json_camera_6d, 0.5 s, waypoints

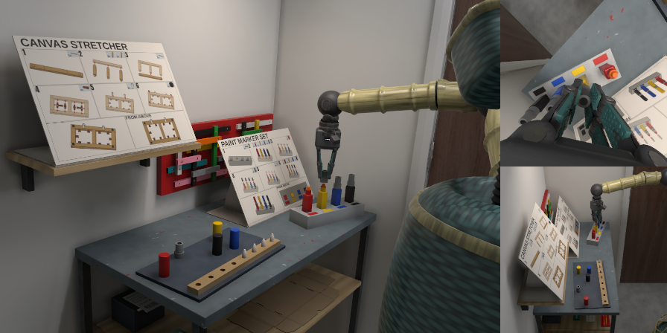R 252 19 1549, -5 97 25, -99 -8 12, 16. Base. Camera 1368, 5 -97 -25
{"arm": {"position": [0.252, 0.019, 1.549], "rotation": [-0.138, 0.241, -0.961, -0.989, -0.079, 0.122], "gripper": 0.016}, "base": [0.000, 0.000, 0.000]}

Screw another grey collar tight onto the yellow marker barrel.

{"arm": {"position": [0.252, 0.044, 1.560], "rotation": [-0.163, 0.239, -0.957, -0.986, -0.084, 0.147], "gripper": 0.000}, "base": [0.000, 0.000, 0.000]}
